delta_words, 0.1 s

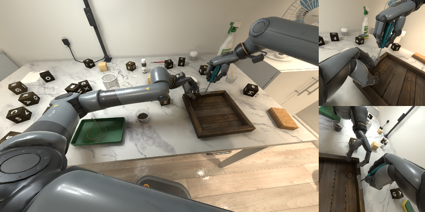R 266 313 448, 1 100 0, -88 1 48, 1, tips 26 36 122, 25 62 126, 6 45 118, -14 43 56. L 184 377 408, 66 69 -29, -42 3 -91, 34, tips 17 -22 124, 26 -72 125, 6 -72 124, -15 -73 121. Base. Head 13 50. Camera 443, 0 76 65, 100 0 0

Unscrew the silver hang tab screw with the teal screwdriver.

R down 8 away 4 tipnear 1 ccw 27 close 1t498515494i499485495m500500500r500500500 L right 1 down 11 away 1 tipnear 1 open 1t500501500i500500500r499493502 B500500500
